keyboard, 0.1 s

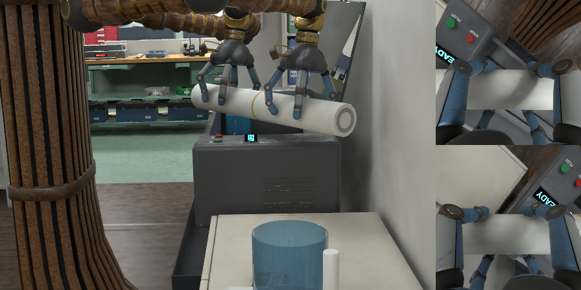R 203 299 1673, -14 98 -10, 15 12 98, 106, tips 0 -68 178, 61 -7 178, -9 58 177, -57 10 177. L 19 300 1923, -14 98 -11, -98 -12 15, 104, tips 0 67 178, 58 10 177, -11 -57 177, -58 -11 177. Camera 1383, -1 22 97, 100 3 0

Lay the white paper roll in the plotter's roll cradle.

R> a1 w14 e2 l1 x15 thumb 0 1 0 L> d11 w21 i1 e3 l1 x15
